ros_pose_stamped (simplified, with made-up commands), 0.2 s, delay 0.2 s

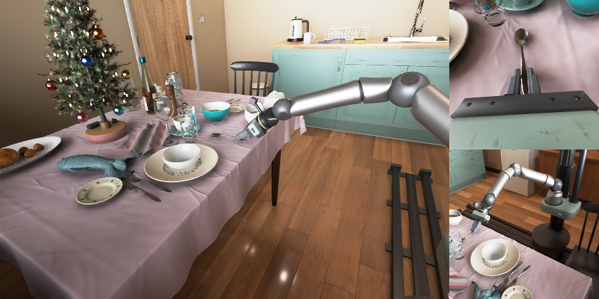R 813 -188 15, 80 6 -60, 7 -100 0, 12. Base. Camera 376 623 455, 47 -75 -47, -86 -50 -7
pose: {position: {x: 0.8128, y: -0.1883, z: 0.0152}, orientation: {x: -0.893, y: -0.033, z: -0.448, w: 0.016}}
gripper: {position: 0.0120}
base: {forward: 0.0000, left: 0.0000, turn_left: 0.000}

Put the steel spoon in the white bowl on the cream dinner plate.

pose: {position: {x: 0.8046, y: -0.1846, z: 0.0672}, orientation: {x: -0.894, y: -0.033, z: -0.446, w: 0.016}}
gripper: {position: 0.0000}
base: {forward: 0.0000, left: -0.0001, turn_left: 0.000}
